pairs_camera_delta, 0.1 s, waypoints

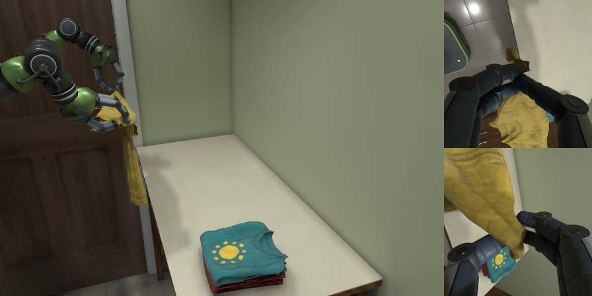R -261 -73 907, 72 28 64, 53 -81 -24, 0, tips 0 -4 141, 12 7 144, -12 6 144. L -388 -215 1242, 27 92 29, 96 -26 -9, 0, tips 0 4 141, 12 -6 145, -12 -4 144. Base. Camera 649, -2 -92 -40

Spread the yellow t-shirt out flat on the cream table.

R: position x=+1 y=+28 z=+12 rotation rx=+0.1 ry=+0.1 rz=-0.2 thumb thumb_x=+0 thumb_y=+14 thumb_z=-8 index index_x=+0 index_y=-12 index_z=-6 middle middle_x=+0 middle_y=-12 middle_z=-6 | L: position x=+1 y=+28 z=+12 rotation rx=+0.3 ry=-0.3 rz=+0.3 grip=+1 thumb thumb_x=+0 thumb_y=-15 thumb_z=-9 index index_x=+0 index_y=+15 index_z=-8 middle middle_x=+0 middle_y=+13 middle_z=-7 | base forward=+0 left=+0 turn_left=+0.0
